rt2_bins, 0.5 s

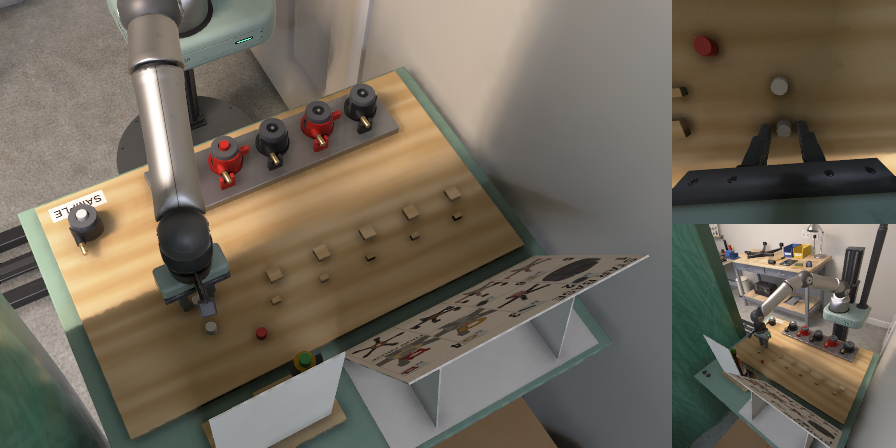R 687 -233 824, 0 0 -100, -1 -100 0, 33. Camera 1214 -358 1988, -41 30 -86, 49 87 7

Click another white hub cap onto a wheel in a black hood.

0 128 129 132 128 128 128 238
